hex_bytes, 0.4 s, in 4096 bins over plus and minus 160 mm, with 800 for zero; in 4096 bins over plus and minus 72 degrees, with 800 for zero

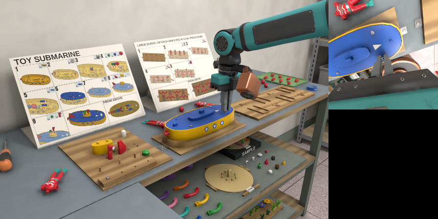R 212 382 961, 1 100 0, 86 0 50, 7. Base. Camera 460, 0 38 93, 100 1 0

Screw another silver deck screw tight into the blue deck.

7FC819821800800800FFF800800800
